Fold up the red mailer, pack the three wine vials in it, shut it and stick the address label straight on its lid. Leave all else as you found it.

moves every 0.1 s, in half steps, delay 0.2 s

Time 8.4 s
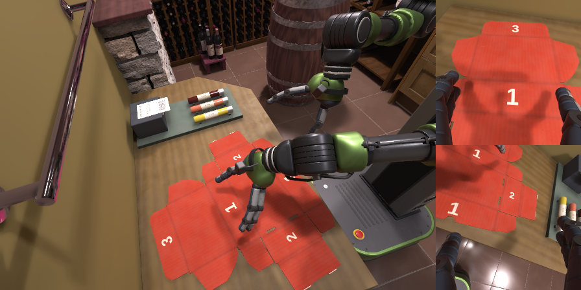C552 R537612354433574491442455568126t500425646i512574647m488574647e635581416 L492631302438571466457506590126t500575645i512426647m488426647e618573305

L502532496
L502524500
L502516500
hold
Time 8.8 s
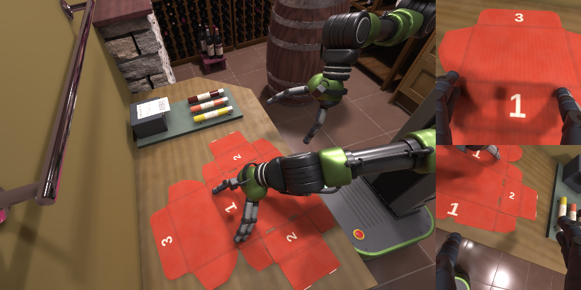C552 R536612354433574491442455568126t500425646i512574647m488574647e635581416 L489640300439572466457506590126t500575645i512426647m488426647e612570304

hold
hold
hold
hold
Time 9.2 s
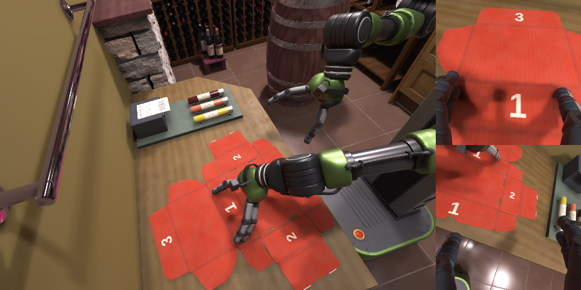C552 R537612354433574491442455568126t500425646i512574647m488574647e635581416 L489640300438571466457505590126t500575645i512426647m488426646e611570304

R515516505 L511514509504502483500
R527534507 L520512518511506469500
R539548512 L529512527518508456500m500501501
R544552514 L537512530519510450500m500502501
R546552513 L539512530521510448500
